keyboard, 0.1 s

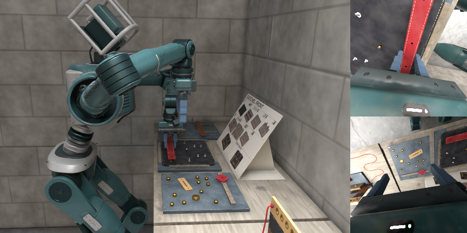R 24 255 946, 0 100 0, -7 0 100, 110. L -15 504 1297, 0 100 0, -100 0 -7, 31. Base. Camera 539, 0 27 96, 100 -2 0

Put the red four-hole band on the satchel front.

L> a1 f1 x10
